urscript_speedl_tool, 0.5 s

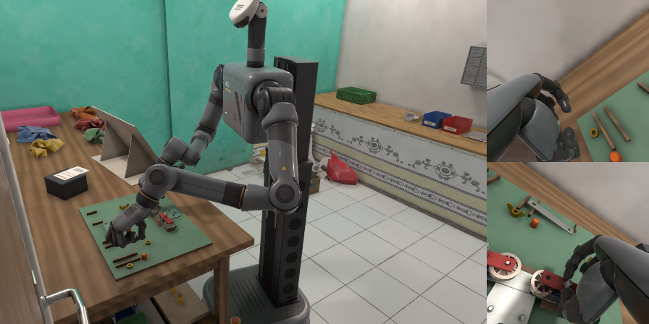R -321 679 1159, 2 100 -2, -92 1 -40, 5, tips 17 30 108, 25 58 109, 6 45 63, -14 43 57. L -310 632 835, -1 100 0, 81 0 58, 11, tips 17 -27 108, 26 -66 109, 6 -44 75, -13 -40 67. Base. Camera 1511, 1 40 92, 100 -3 0

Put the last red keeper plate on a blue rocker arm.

speedl(in_tool([-0.001, -0.001, 0.014, 0.00, 0.00, 0.00]), a=5) # right
rq_move(255) # right
set_thumb([0.000, 0.000, 0.000]) # right
set_index([0.000, 0.000, 0.000]) # right
set_middle([0.000, 0.000, 0.000]) # right
set_ring([0.000, 0.000, 0.000]) # right
speedl(in_tool([0.000, 0.000, 0.000, 0.00, 0.00, 0.00]), a=5) # left
rq_move(225) # left
set_thumb([0.000, 0.000, 0.000]) # left
set_index([0.000, 0.000, 0.000]) # left
set_middle([0.000, 0.000, 0.000]) # left
set_ring([0.000, 0.000, 0.000]) # left
set_base([0.000, 0.000, 0.000])
